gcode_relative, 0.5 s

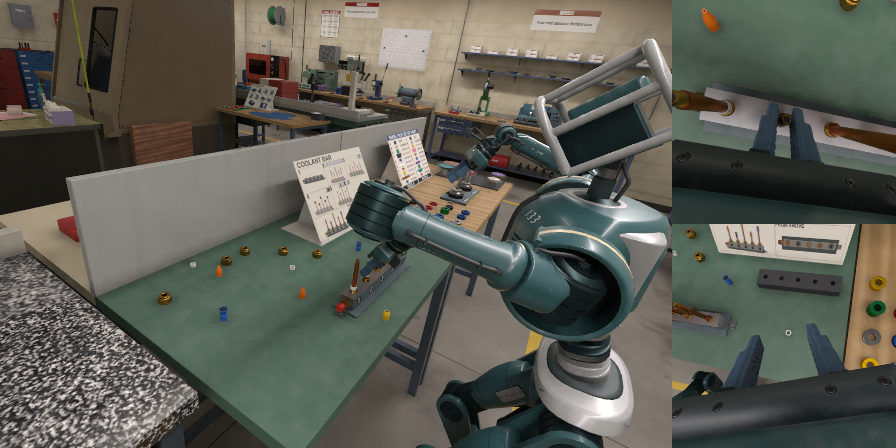R 400 -404 264, 58 21 -79, 35 -94 1, 50. L 455 61 79, 51 0 -86, 0 -100 -1, 15. Base. Camera 116 829 586, 46 -78 -42, -83 -54 10

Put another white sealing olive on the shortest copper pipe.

T2 G91 G1 X0.0 Y0.1 Z-7.8 A0.0 B0.2 C0.0 S36.0
